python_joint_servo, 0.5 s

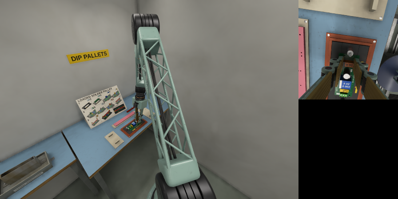R joints 35 47 111 16 29 40, 622 -352 42, -1 17 -99, -100 -1 1, 28. Torso joints 155. Base. Camera 38 144 803, 55 -62 -56, -75 -66 0
arm.servo_j([0.604, 0.817, 1.941, 0.286, 0.504, 0.698])
arm.gripper.move(0.028)
torso.move(0.155)
base.move(0.000, 0.000, 0.000)

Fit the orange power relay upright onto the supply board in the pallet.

arm.gripper.move(0.043)
